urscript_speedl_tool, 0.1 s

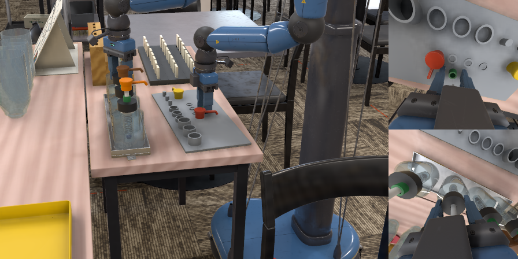R -219 562 1549, 0 100 0, 74 0 -67, 52. L 38 674 1589, 0 100 0, -37 0 93, 38. Base. Camera 697, 0 43 90, 100 -1 0

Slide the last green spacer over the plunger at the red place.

speedl(in_tool([0.000, 0.000, 0.000, 0.00, 0.00, 0.00]), a=5) # right
rq_move(74) # right
speedl(in_tool([0.000, 0.000, 0.000, 0.00, 0.00, 0.00]), a=5) # left
rq_move(211) # left
set_base([0.000, 0.000, 0.00])
